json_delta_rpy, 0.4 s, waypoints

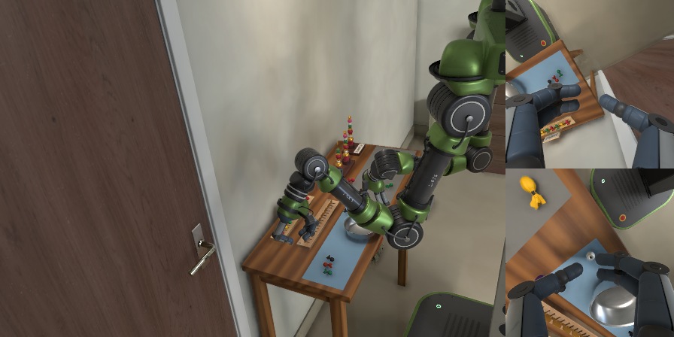R 374 21 832, 0 1 -100, -86 51 0, 16, tips 0 -17 130, 12 16 131, -12 16 131. L 423 489 1030, -1 0 -100, 51 86 -1, 24, tips 0 21 130, 12 -20 131, -12 -20 131. Base. Camera -116 1335 1880, 52 -68 -51, -83 -53 -15

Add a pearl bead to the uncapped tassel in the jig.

{"right": {"position": {"x": 0.2, "y": -1.4, "z": -32.4}, "thumb": {"thumb_x": 0.0, "thumb_y": 0.1, "thumb_z": 0.1}, "index": {"index_x": 0.0, "index_y": -0.2, "index_z": -0.7}, "middle": {"middle_x": 0.0, "middle_y": 0.1, "middle_z": 0.2}}, "left": {"position": {"x": -0.2, "y": -0.1, "z": 0.1}, "thumb": {"thumb_x": 0.0, "thumb_y": 0.2, "thumb_z": 0.1}, "index": {"index_x": 0.0, "index_y": 0.1, "index_z": 0.1}, "middle": {"middle_x": 0.0, "middle_y": 0.1, "middle_z": 0.1}}, "base": {"forward": -0.2, "left": 0.1, "turn_left": 0.0}}
